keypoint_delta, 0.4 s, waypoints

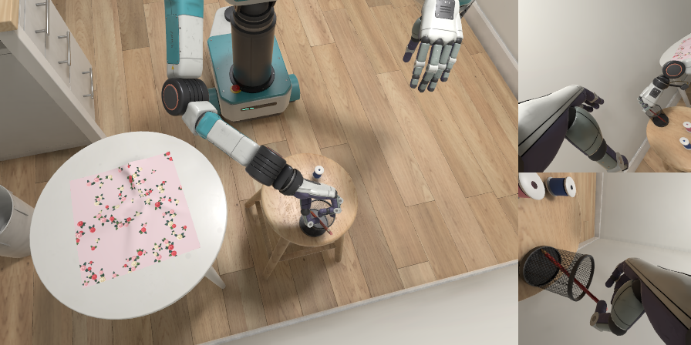R 193 804 216, 32 58 -75, 92 0 40, 12, tips 17 26 104, 18 69 106, 6 36 87, -9 31 78, -18 32 70. L 335 541 469, -6 94 -34, 15 34 93, 93, tips 15 10 122, 21 -103 119, 4 -105 123, -13 -106 119, -28 -101 98. Camera 1387, 3 92 40, 100 -3 0

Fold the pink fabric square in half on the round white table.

R495446546496501498504501501t500500500i500500500m500500500r500500499l500500500 L499500500
